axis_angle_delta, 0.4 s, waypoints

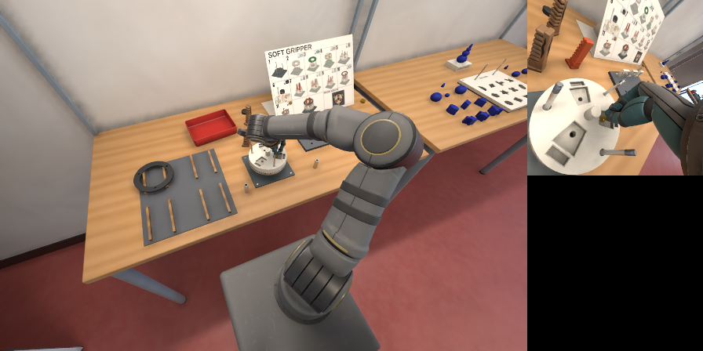R 484 -112 87, 1 0 -100, 50 -87 0, 0, tips 12 38 104, 18 42 106, 3 40 104. Base. Camera 6 131 663, 55 -23 -80, -38 -93 0

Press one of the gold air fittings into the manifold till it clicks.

position: -0.5 -1.9 2.1; rotation: 0.03 0.05 1.00 2.0; gripper: 0.9; thumb: 0.1 -1.2 0.1; index: 0.0 1.1 0.1; middle: 0.0 1.3 0.2
base: 0.0 0.0 0.0
